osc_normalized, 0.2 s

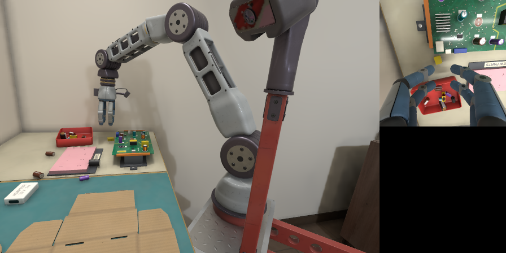R 918 -6 894, 1 6 -100, -66 75 4, 30, tips 18 -23 147, 18 23 146, -18 23 147, -18 -23 147. Base. Camera 224 591 1129, 43 -87 -26, -88 -46 8

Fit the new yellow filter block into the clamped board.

[0.037, 0.007, -0.095, -0.017, -0.031, 0.261, 0.51, 0.000, 0.000, 0.000, 0.000, 0.000, 0.000, 0.000, 0.000, 0.000, 0.000, 0.000, 0.000, 0.000, 0.000, 0.000]
